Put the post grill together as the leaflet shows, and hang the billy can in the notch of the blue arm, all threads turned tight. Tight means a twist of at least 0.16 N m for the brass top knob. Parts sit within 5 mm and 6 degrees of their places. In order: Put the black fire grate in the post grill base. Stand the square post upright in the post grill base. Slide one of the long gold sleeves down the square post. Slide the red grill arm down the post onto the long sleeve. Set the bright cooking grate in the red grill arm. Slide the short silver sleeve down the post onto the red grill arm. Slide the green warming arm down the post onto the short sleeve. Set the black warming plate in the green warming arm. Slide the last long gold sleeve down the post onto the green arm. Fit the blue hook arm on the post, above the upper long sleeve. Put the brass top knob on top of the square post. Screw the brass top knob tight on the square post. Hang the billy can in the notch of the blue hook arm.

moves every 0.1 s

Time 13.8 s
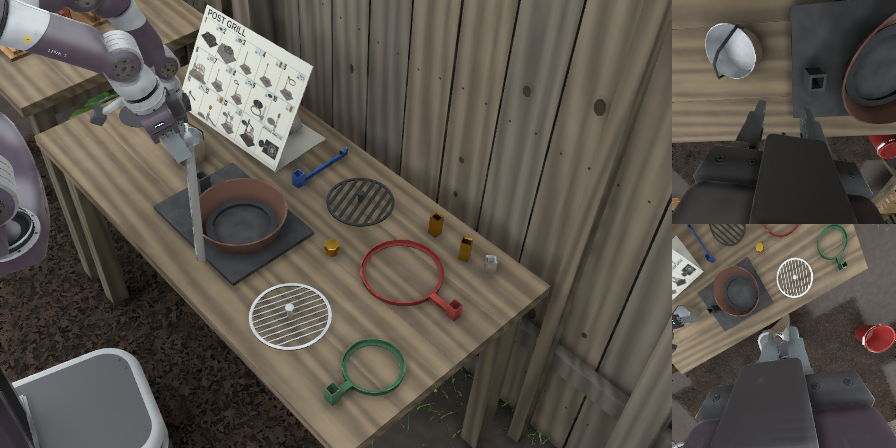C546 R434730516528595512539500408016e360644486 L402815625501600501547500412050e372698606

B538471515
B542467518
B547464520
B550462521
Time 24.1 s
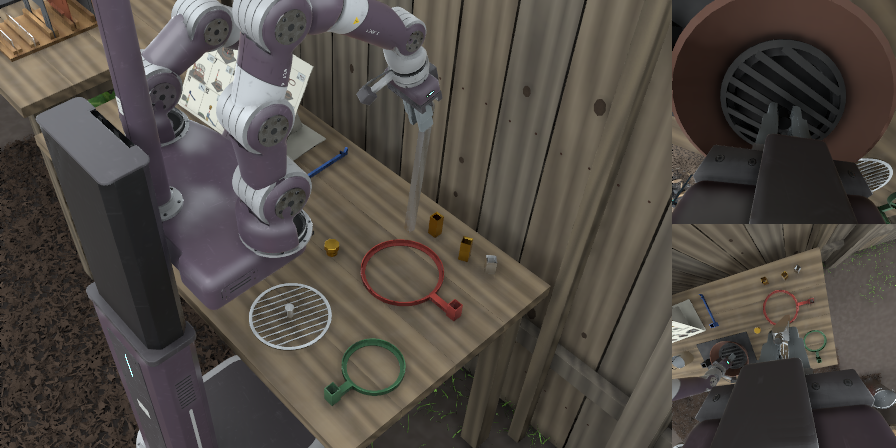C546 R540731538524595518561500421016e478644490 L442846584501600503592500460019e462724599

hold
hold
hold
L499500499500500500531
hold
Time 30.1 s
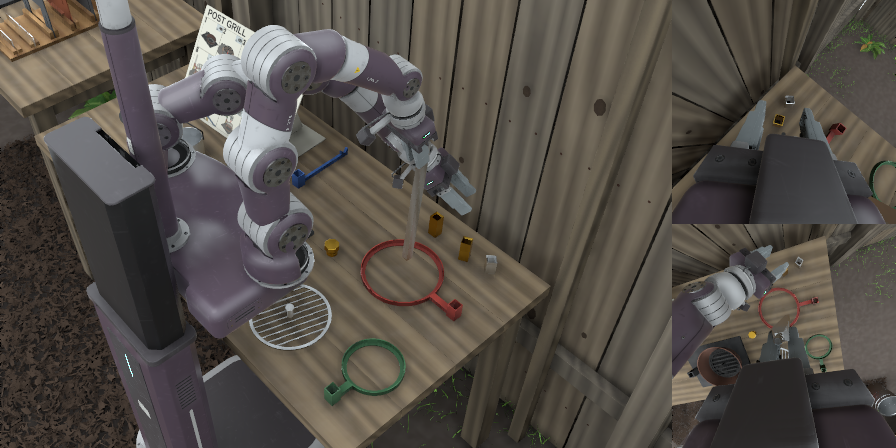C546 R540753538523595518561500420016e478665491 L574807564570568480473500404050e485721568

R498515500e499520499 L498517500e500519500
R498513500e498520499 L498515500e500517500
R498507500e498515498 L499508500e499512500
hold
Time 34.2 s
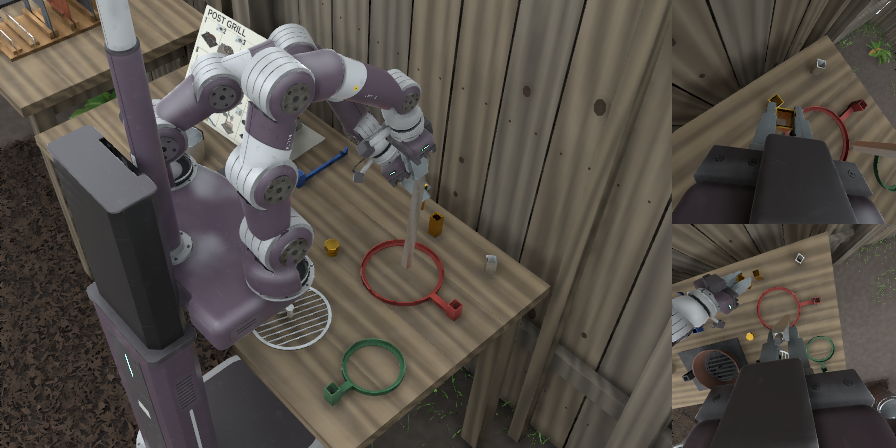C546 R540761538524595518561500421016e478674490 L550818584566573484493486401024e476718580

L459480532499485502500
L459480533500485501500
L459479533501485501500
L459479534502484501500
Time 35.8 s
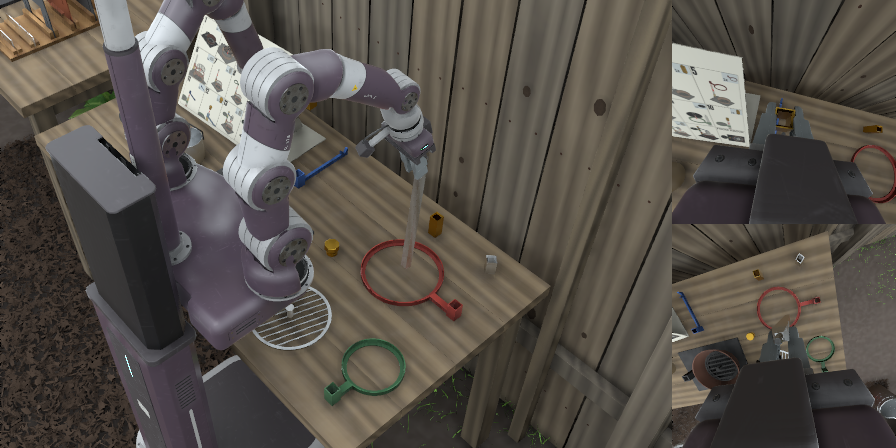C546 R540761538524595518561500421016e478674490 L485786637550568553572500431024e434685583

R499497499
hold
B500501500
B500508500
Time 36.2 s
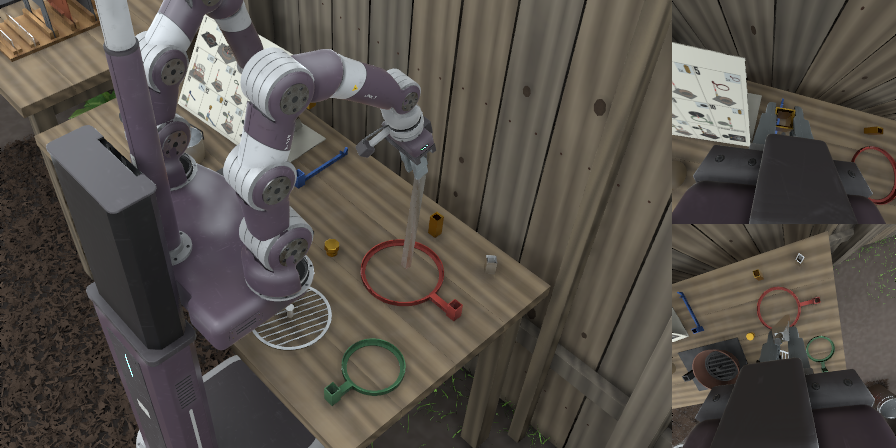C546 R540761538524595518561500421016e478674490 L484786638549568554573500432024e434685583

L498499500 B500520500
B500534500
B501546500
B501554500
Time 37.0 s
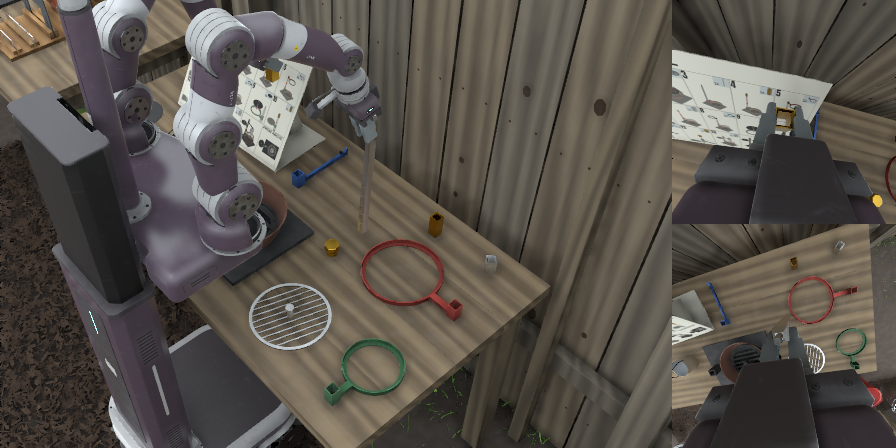C546 R514761568524595518560500420016e452674519 L458786667550568553573500432024e408685612

B500540500
B500528500
B500514500
hold
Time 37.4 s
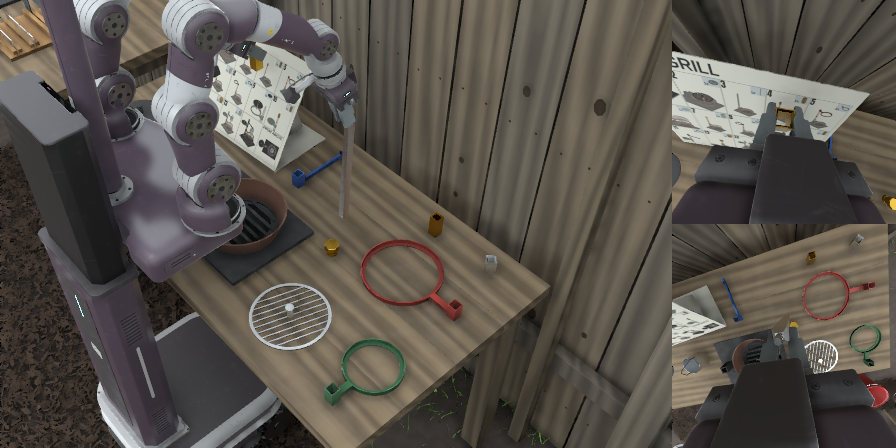C546 R505761578524595518561500420016e443674529 L449786677550568553573500432024e400685622

hold
hold
hold
hold
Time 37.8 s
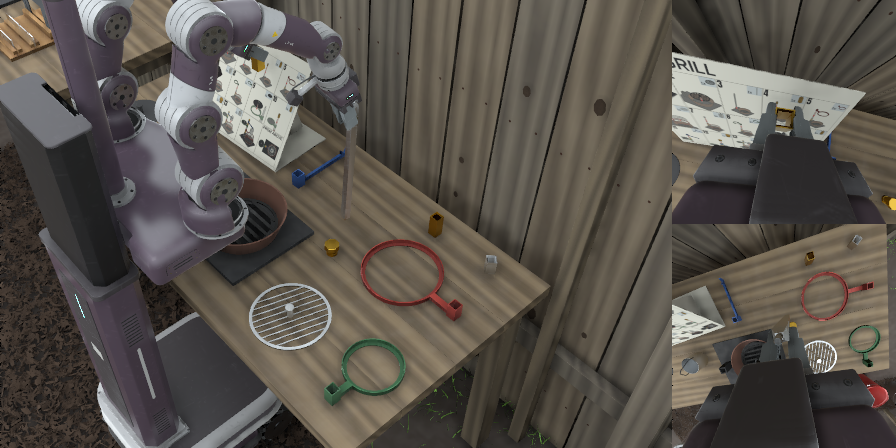C546 R506761576524595518561500420016e443674529 L451786676550568554573500432024e400685622

hold
hold
hold
R488497504500493500500
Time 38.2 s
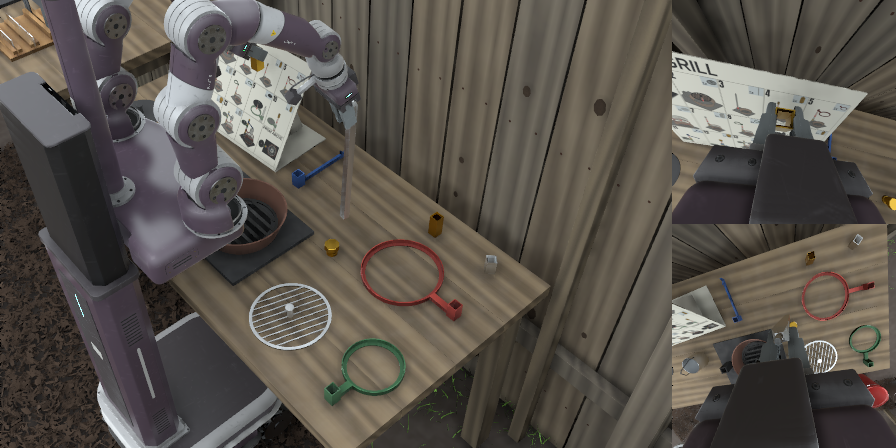C546 R506761577524595518561500420016e443674529 L450786676550568554573500432024e400685622

R475496510500486500500
R469495513501483500500e491495494 Le500500499
R470495514501482499500
R470496513501482500500
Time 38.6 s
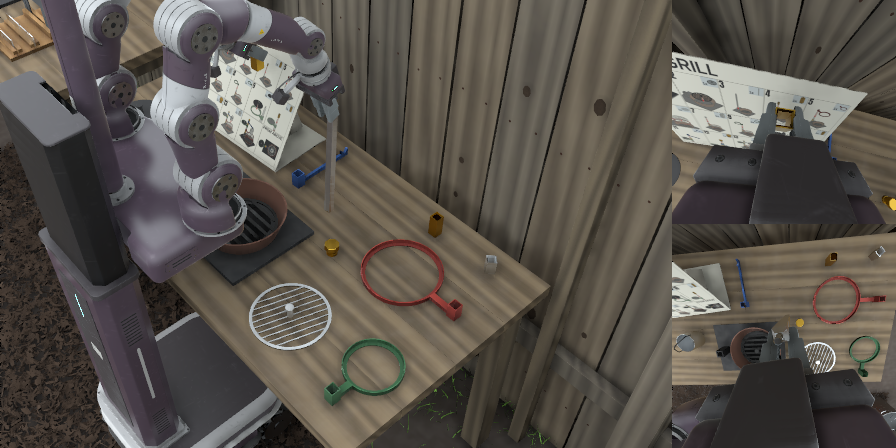C546 R495760582520595524577500437016e439672526 L450786676550568554573500432024e400685622

R470497513500482501500
R470496513500482500500
R470495513501481499500
R469495513501481500500
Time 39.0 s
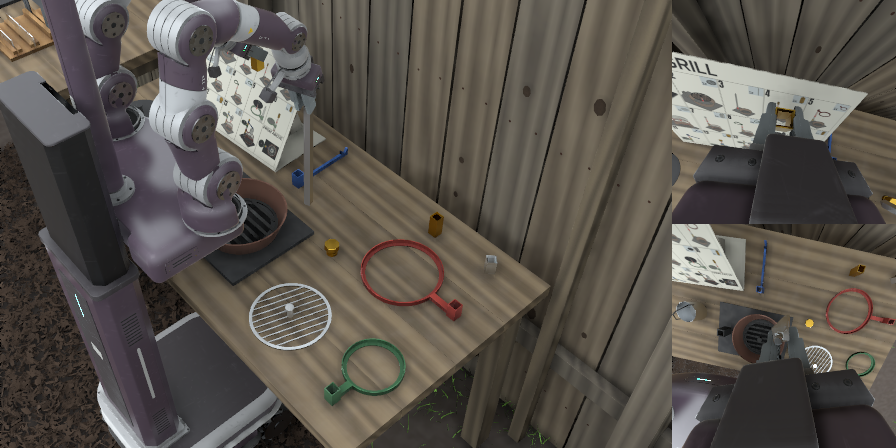C546 R482760588512595528592500460016e437672524 L450786676550568553573500432024e400685622

R469496512501482500500
R470496512501482500500
R470496512500482500500
R469495512500482500500
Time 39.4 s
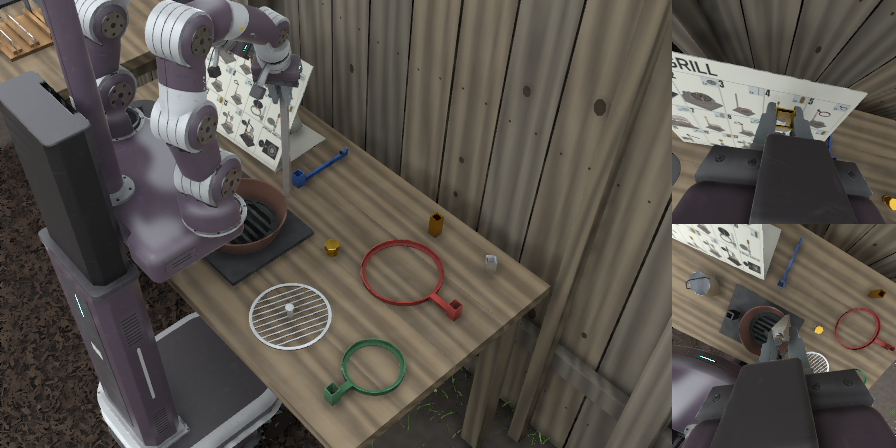C546 R469759594504595530599500486016e437672523 L450786676550568554573500432024e400685622

R469496513501482500500
R470496513501482501500
R470496512500482501500
R470495512501482500500
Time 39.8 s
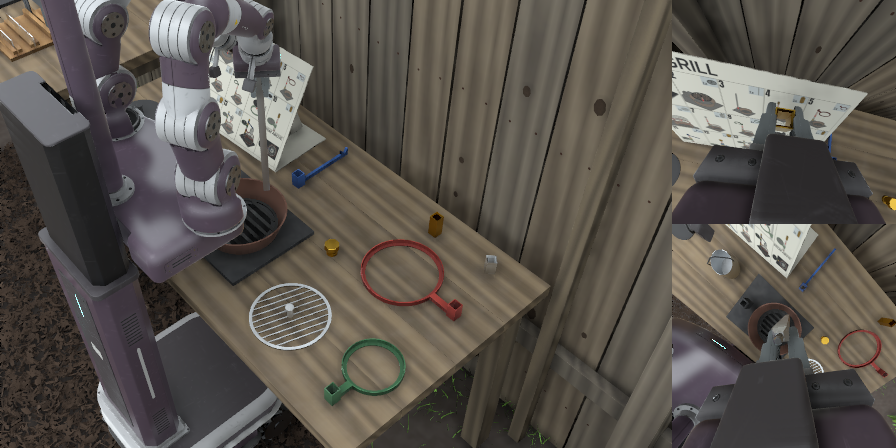C546 R458758599496595530600501509016e438672524 L450786676550568554573500432024e400685622

R470495512501482500500
R470496511501481501500
R470496511501481501500
R469496512501482500500
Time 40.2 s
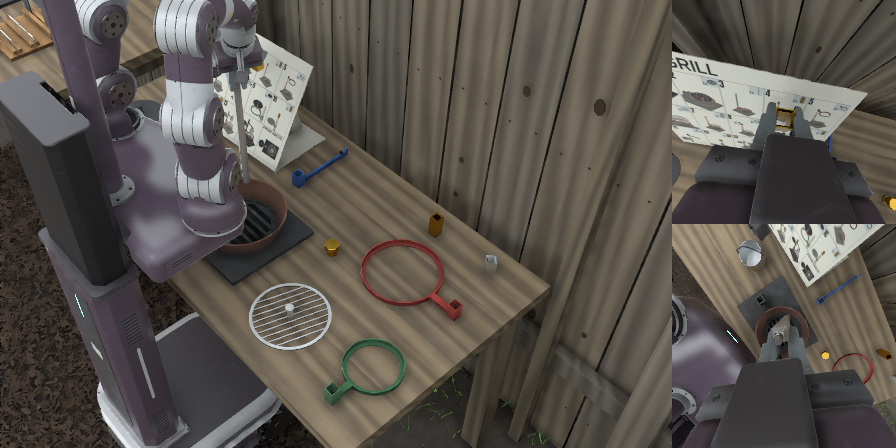C546 R445758604488595529593501536016e439673528 L450786676550568554573500432024e400685622

R470496512500482500500
R470495512501482501500
R469495511501483501500
R468496512501487500500
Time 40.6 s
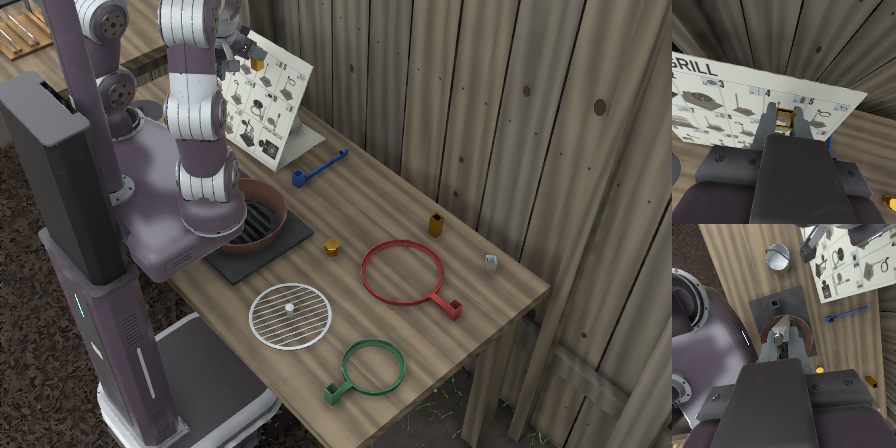C546 R432757610481595525581501559016e439673534 L450786676550568554573500432024e400685622

R469496512500492500500
R479496508
hold
hold
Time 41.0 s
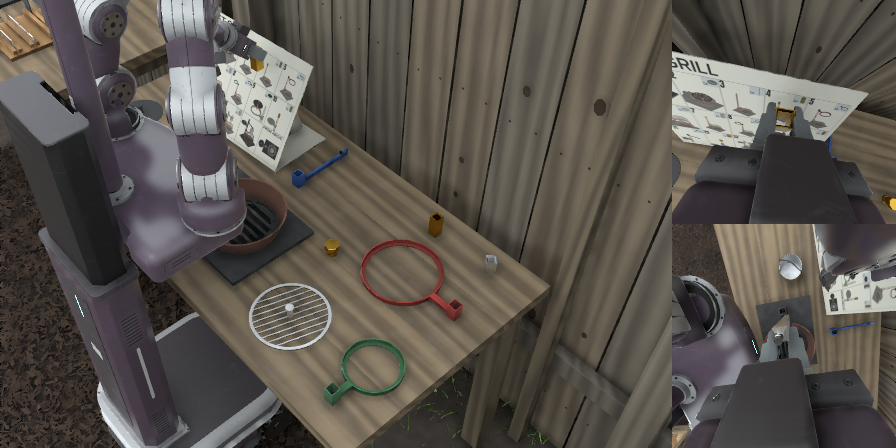C546 R421757615479595523574501567016e438674538 L450786676550568553573500432024e400685622

hold
hold
R499497499501500501500
R500497499
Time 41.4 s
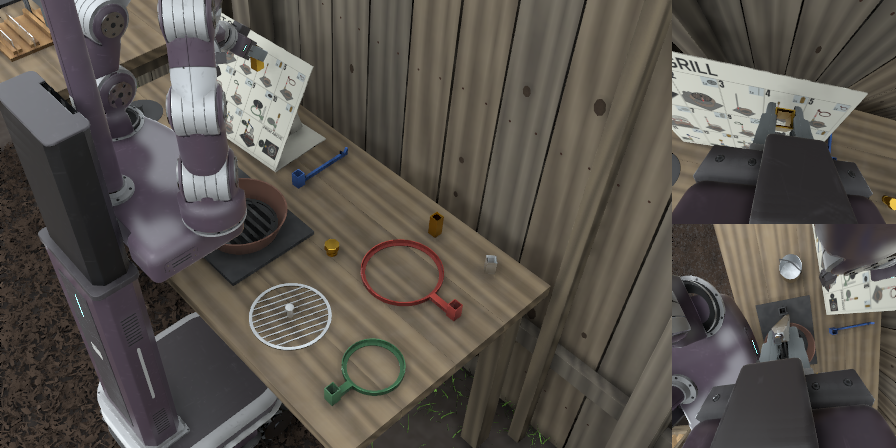C546 R422757615478595523574501567016e438673538 L450786676550568553573500432024e400685622

R501497498
hold
hold
R490500500
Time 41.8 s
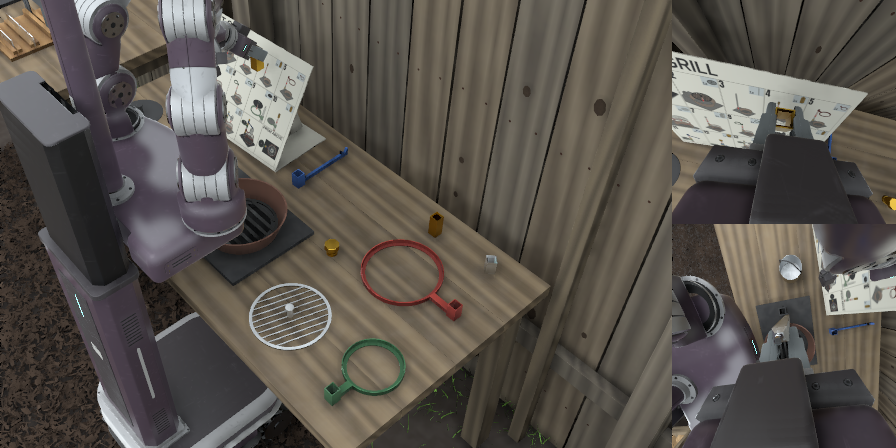C546 R422756614478595523574501567016e438673538 L450786676550568553573500432024e400685622

R481503501500499500500
R482505501
R488506500
R495506499
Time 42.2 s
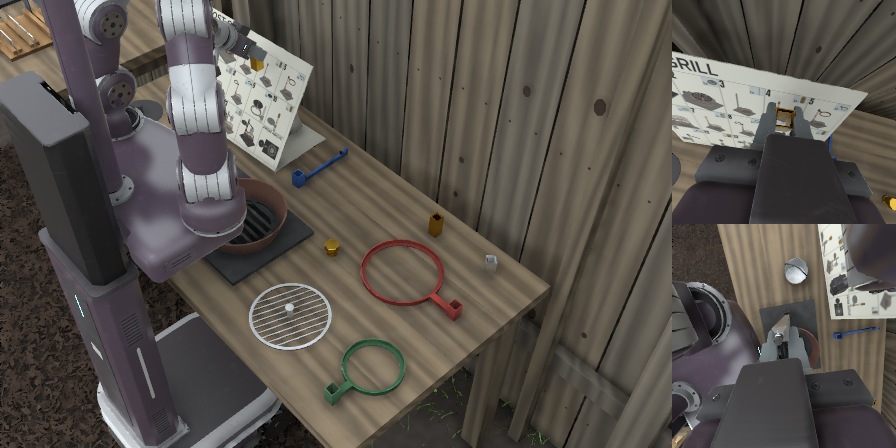C546 R415760616478595523574501568016e436674541 L450786676550568553573500432024e400685622

R499506498
R500505498
R500505498
hold
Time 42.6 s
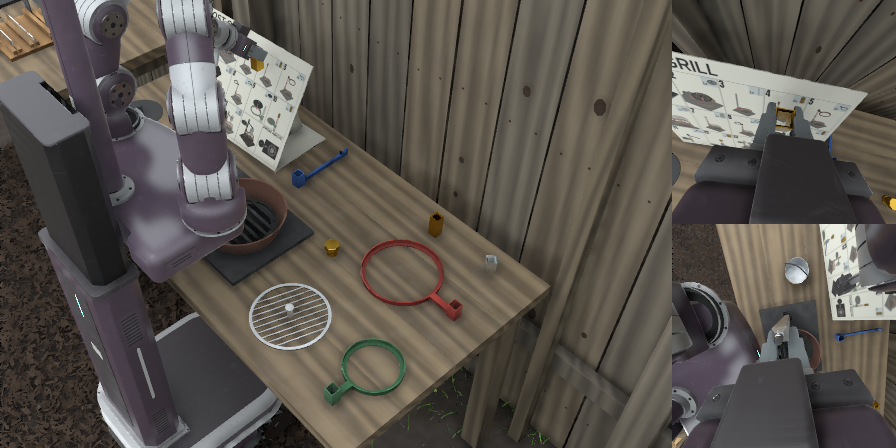C546 R415763615478595523574501568016e436675543 L450786676550568553573500432024e400685622

R500499498
hold
R500497498501500500500
R500497498
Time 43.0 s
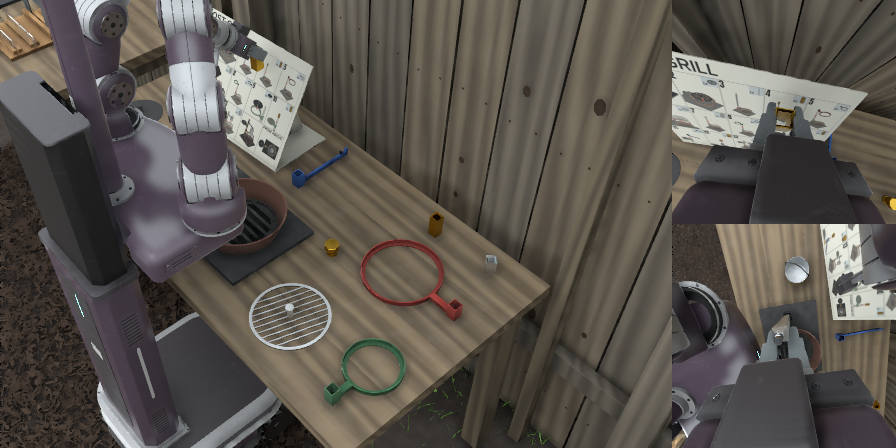C546 R415764615478595523574501568016e436675543 L450786676550568553573500432024e400685622

hold
R499499498
R500508499
R500517498
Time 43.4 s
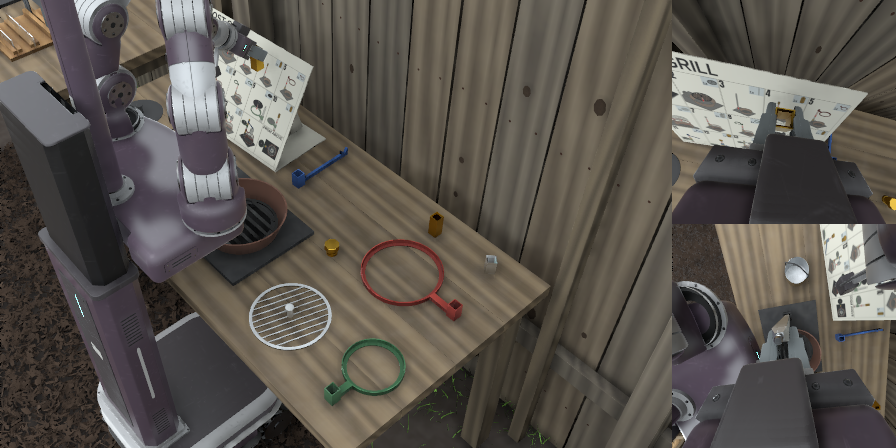C546 R415766615478595523574501568016e436675543 L450786676550568553573500432024e400685622

R501521498
R500520498
R500524498
R500522499
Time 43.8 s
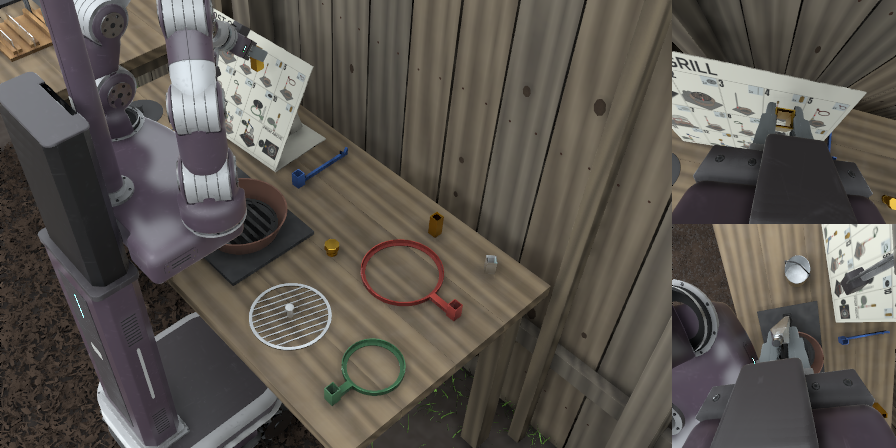C546 R415771615477594525574501567016e436676547 L450786676550568554573500432024e400685622

hold
R500512499
hold
hold
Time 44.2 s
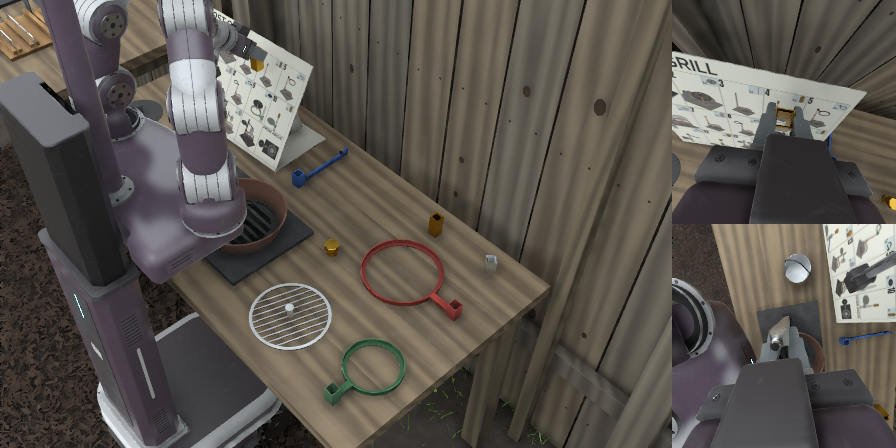C546 R415773615477594525574501567016e436677547 L450786676550568554573500432024e400685622

R500508499
R501508498
R502508497
R502508497
R501506497
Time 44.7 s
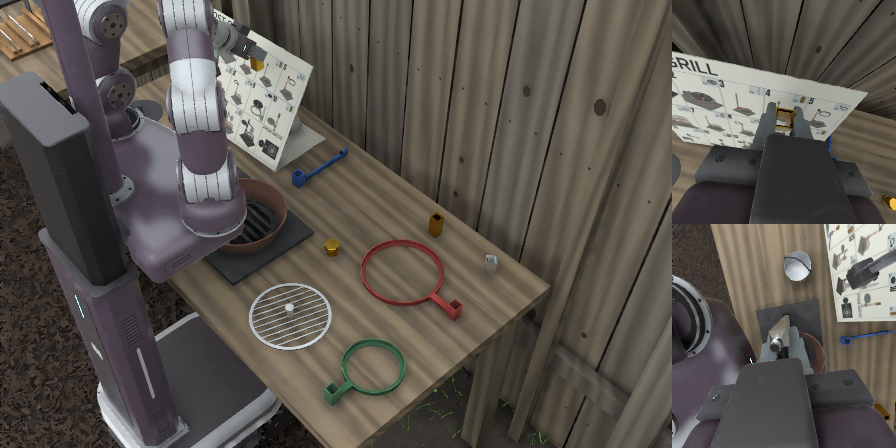C546 R415775615477594524574501567016e436677548 L450786676550568553573500432024e400685622

R501507497
hold
hold
R500502498
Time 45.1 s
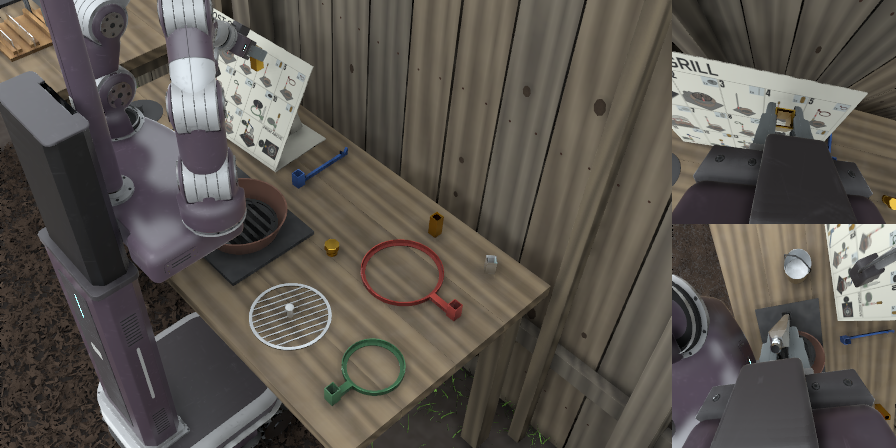C546 R416776614478594524574501567016e435677548 L450786676550568554573500432024e400685622

R499504498
R499504498
R499506498
R499506499
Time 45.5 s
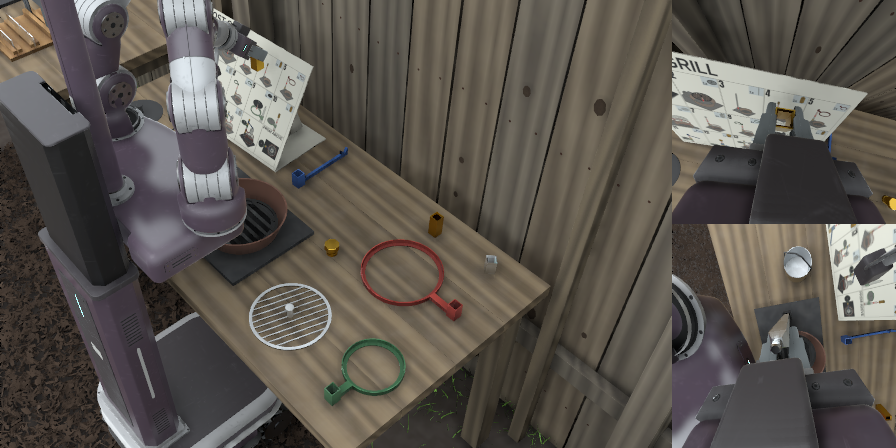C546 R416779614478595524574500567016e435678549 L450786676550568553573500432024e400685622

R499506499
R499504499
hold
hold
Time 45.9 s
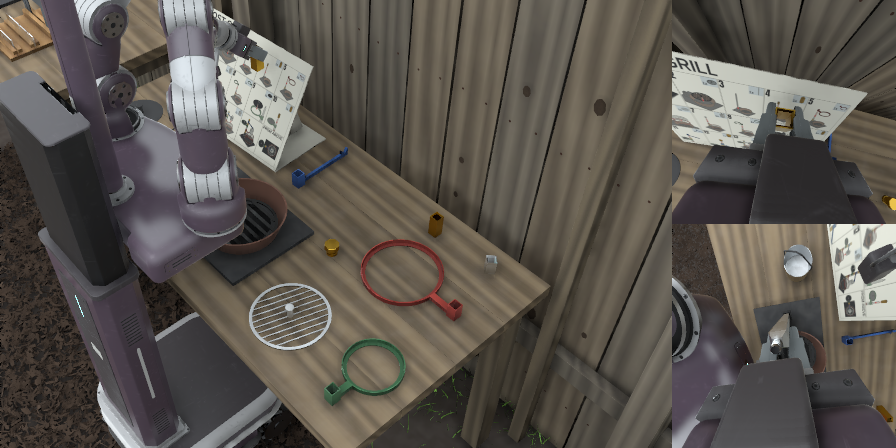C546 R416780614478595524574500567016e435678550 L450786676550568553573500432024e400685622

hold
R499500498
R500502497
R500503497
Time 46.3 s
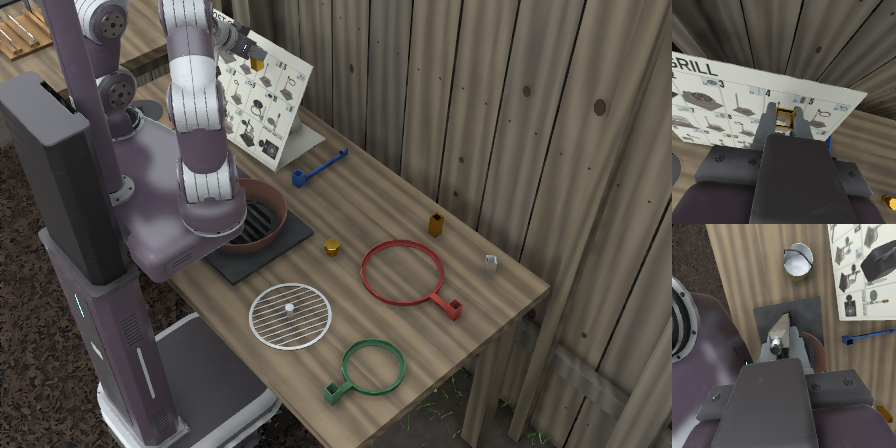C546 R416782613478595524574500568016e435678550 L450786676550568553573500432024e400685622

R500503498
R500503498
R500506498
hold
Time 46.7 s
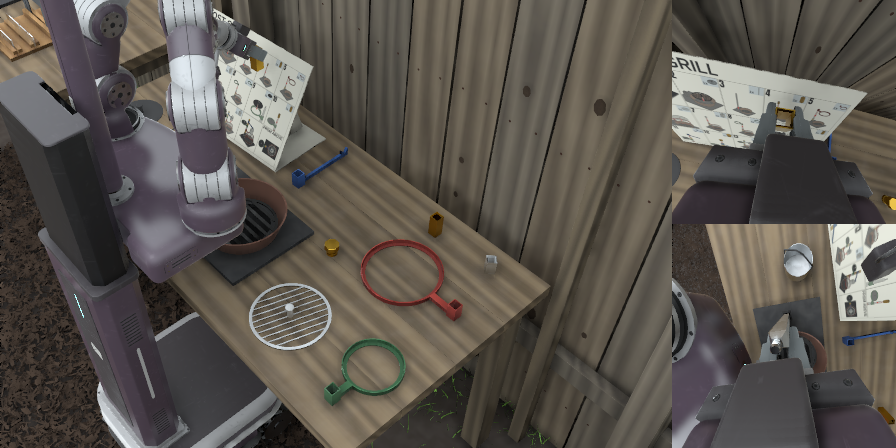C546 R416782613478594524574500568016e435679551 L450786676550568554573500432024e400685622

hold
hold
R500503498
R500501498498500500528
hold
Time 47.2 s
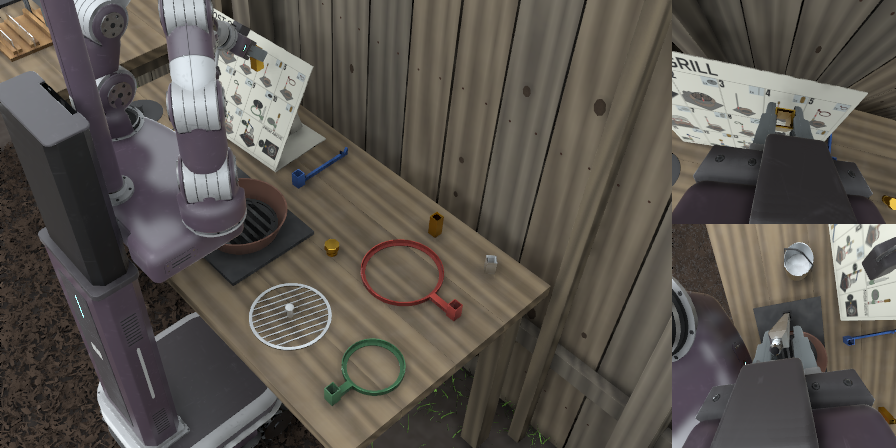C546 R416782613478595523574501567041e435679551 L450786676550568553573500432024e400685622

R499500499
hold
R500495499501500500500
R500478500507500500500
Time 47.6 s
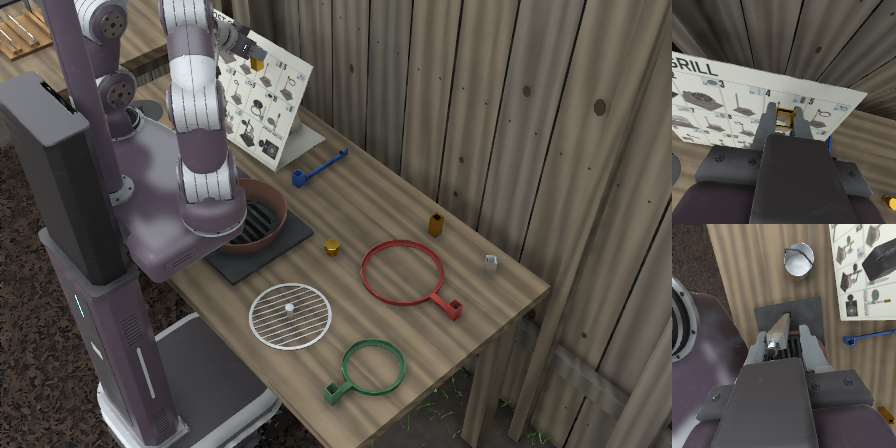C546 R416781613478594524574500567044e435679551 L450786676550568553573500432024e400685622

R501459501512500501500
R509453499513503501500
R520460497511507501500 L499497497500499500500
R535481494505511501500 L495492491500493500500
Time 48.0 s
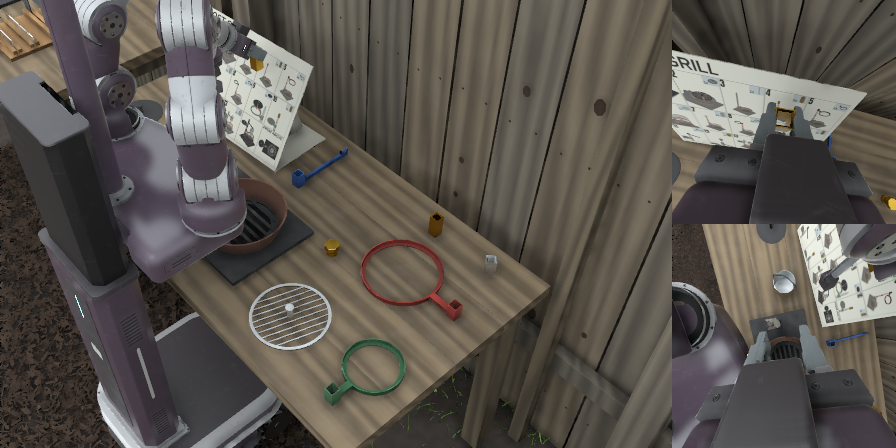C546 R422763613479588542578490561044e438674533 L449785676549568554575500433024e400685621

R546503491498515500500 L490486485501487500500
R550516489495517499500 L487483481501484500500
R551520489494517498500 L486482479500483500500
R552521488495516495500 L485482479500482501500
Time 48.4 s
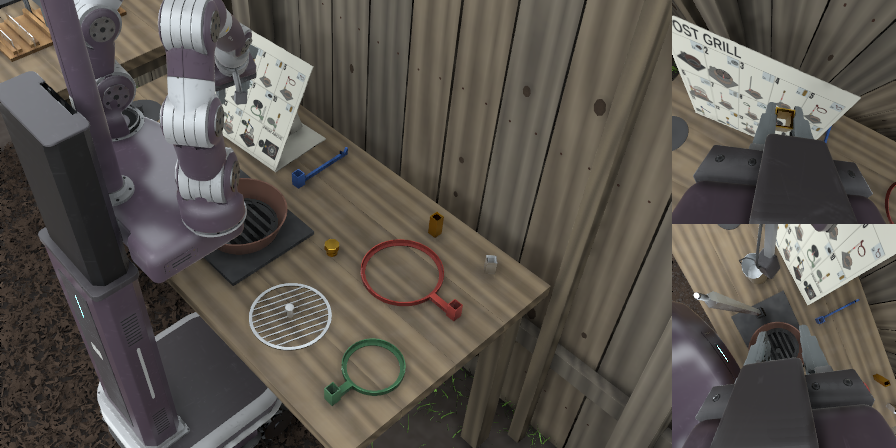C546 R443769609489591540591492542044e440674532 L444778668535568565588500453024e397680611

R552522488496515492500 L486482480500482501500
R553522488497514491500 L486482479500482500500
R553521488497514491500e512499520 L485482478500483500500e486495482
R552521487498514492500e516500522 L485482478500483500500e484498484
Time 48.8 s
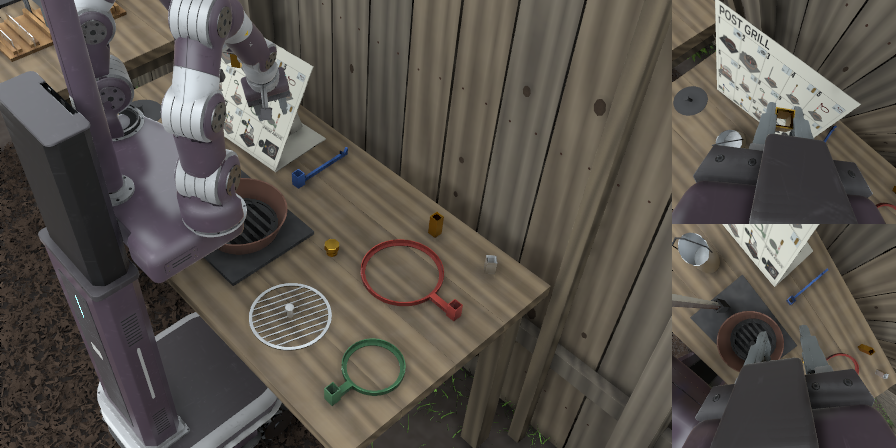C546 R466778605507593537596483523044e443675538 L438770659517568572597500478024e392675602

R551521488498514493503e518504521 L485483478500482500500
R552521488499513494500e521508520 L485483478499482501500
R553522487500512494500e525509520 L485482478499482501500e497497496
R553521487500512494500 L486482478500482501500e493499494
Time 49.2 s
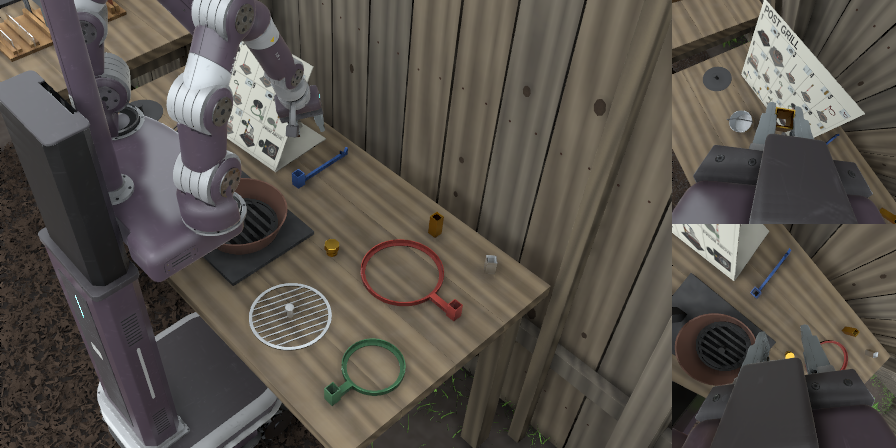C546 R487787601521592533597476505047e452677547 L432763649497568573600500504024e388673598

R553521486501512495500 L485483477500482501500e494500495
R552520484502512496500 L484482477500482500500
R551519481502511497500 L485482477500482500500
R547520473503511498500 L485482477500482501500
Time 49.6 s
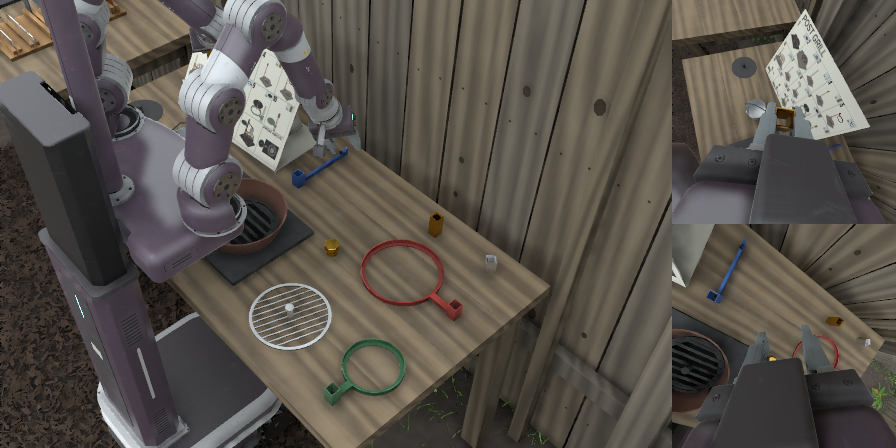C546 R508796595530590531595472489047e464684552 L425756639479569570595500530024e385673596

R542520465503512500500 L485482477500482501500
R535520460503513501500 L485481477501482501500
R530519457504513501500 L485482476501482501500
R527519456505513501500 L484485475500482500500
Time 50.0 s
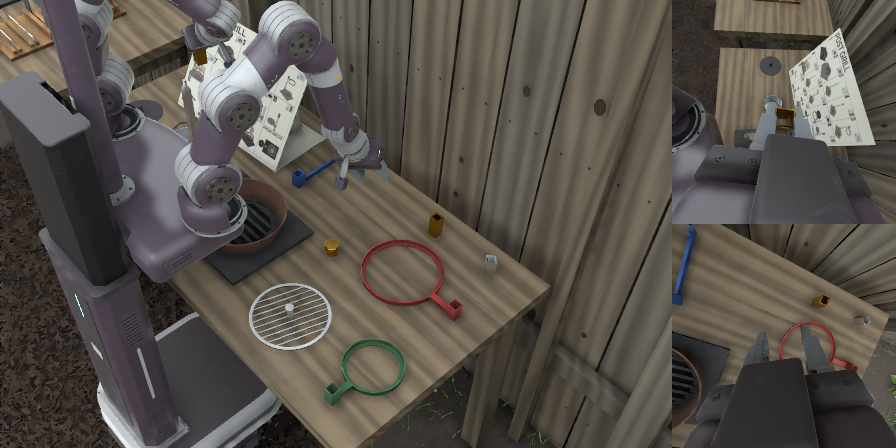C546 R523805578534589531592475470047e479689549 L419748629461568562585500553024e384672595

R526519456505513502500 L484491474500483500500
R526519457506514502500 L483501472500487501500
R526519457507514502500 L484509474500492501500
R526519457508513501500 L489507484
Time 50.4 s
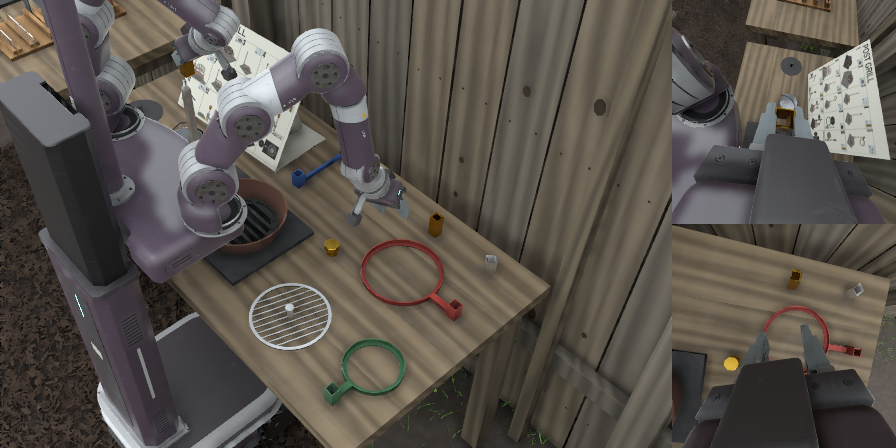C546 R535814560537587533585483451047e492696538 L413750618452568555575500566024e385673594

R526519457509513500500 L495502494
R526520458510512500500
R526519458510511500500
R526519458510511498500
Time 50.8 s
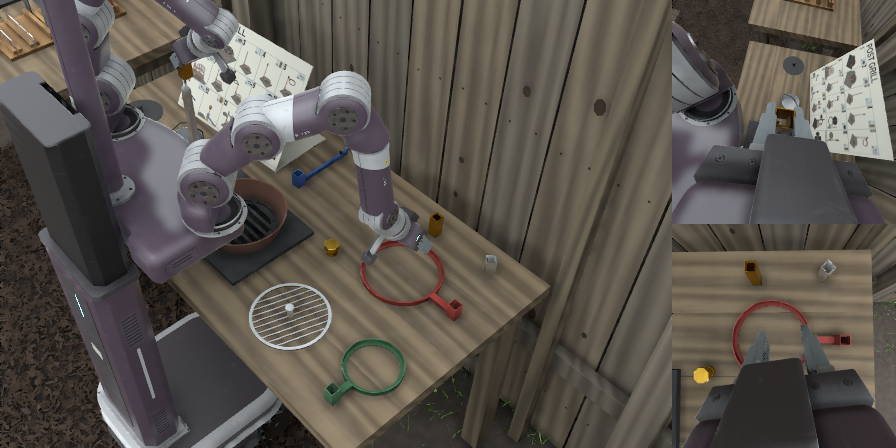C546 R547822542543581540576492435047e503707522 L413750618451568554575500566024e385673594

R526519458510510497500
R526519458510508497500
R525518459510506496500
R524517460509505495500
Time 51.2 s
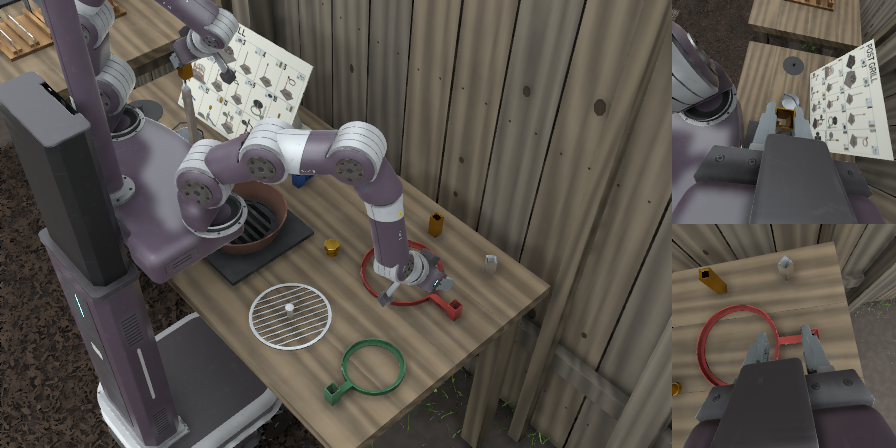C546 R559830524550573547569499427047e508721505 L413750618451568554575500566024e385673594

R522516464507504495500
R513510478504503497500
R504503492
R499500499
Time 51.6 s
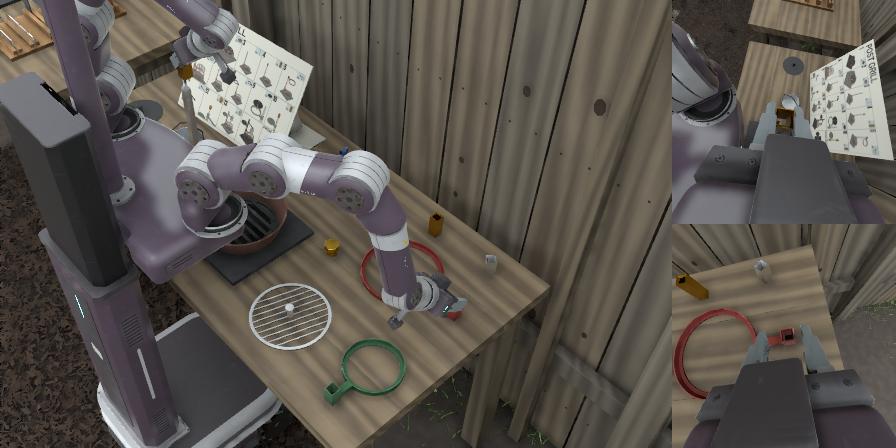C546 R564834516554568549567501425047e509730497 L413750617451568554575500566024e385673594

hold
hold
hold
L500500500
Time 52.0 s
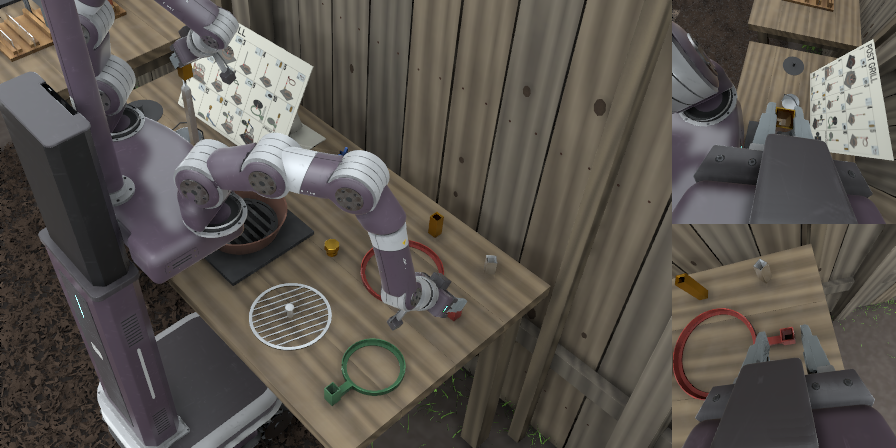C546 R564834516554568549566500425047e509730497 L413750617451568554575500566024e385673594

R499500501
hold
R499499501
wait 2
L495505500
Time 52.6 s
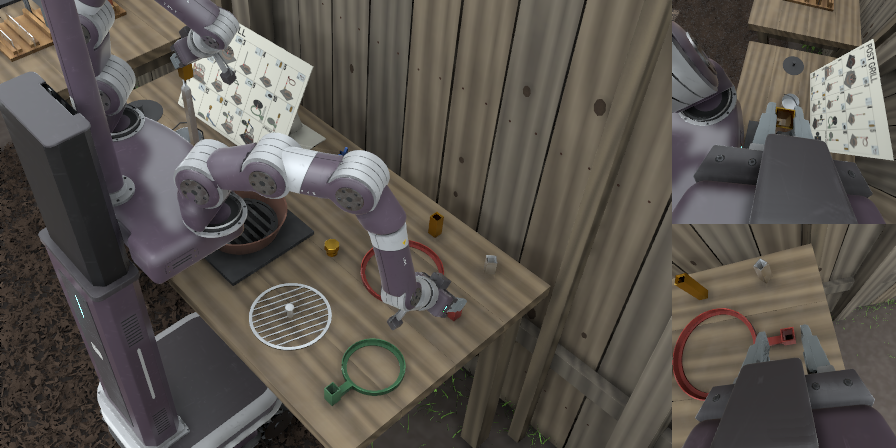C546 R564834517554568549566500425047e509730497 L413750618451568554575500566024e385673594

L492510501501499500500
L494514501
L497516501
L499517500
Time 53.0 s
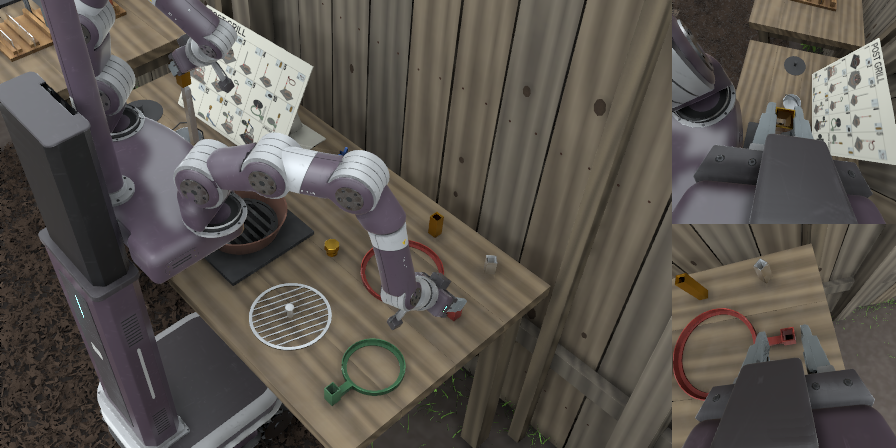C546 R564834517554568549566500425047e509730497 L411756618451567555574500567024e388673593

L499517500
L499520500
L498525500
L498533500
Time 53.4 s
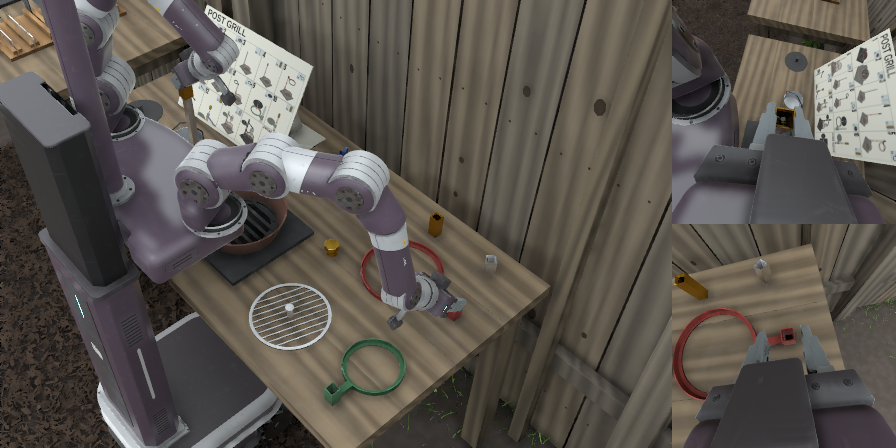C546 R564834517554568549566500425047e509730497 L411764618451568555574500567024e395676592

L499540501
L499545501
L498547501
L498547500500500499500
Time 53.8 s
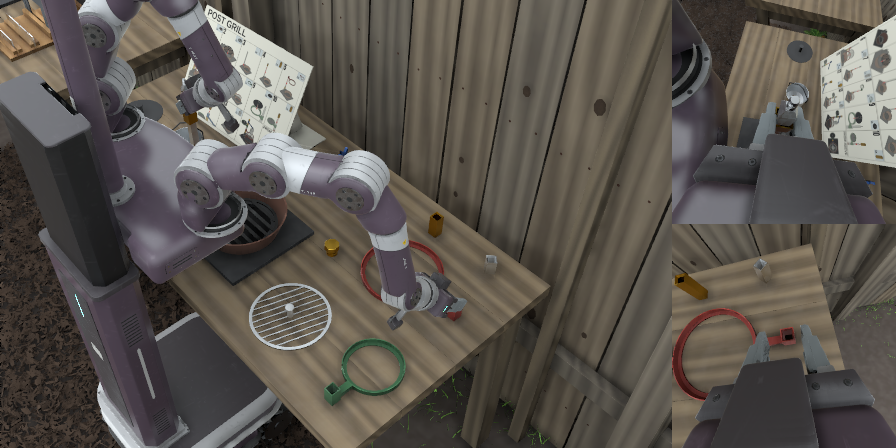C546 R564834516555568548566500425047e509730497 L411782618451568555574500567024e411684590

L498547501
L498546501
L497546501
L497547501
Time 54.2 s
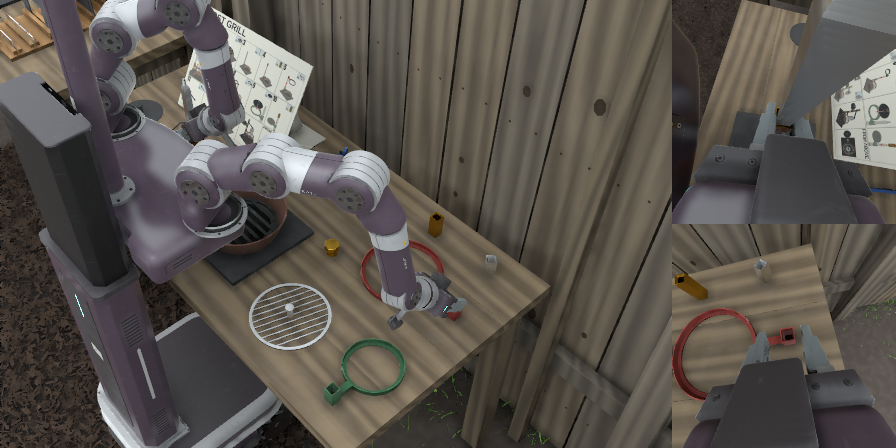C546 R564834516554568548566500425047e509730497 L412805617451568555574500567024e428699587

L497545501
L497538502
L497530502
L497522502
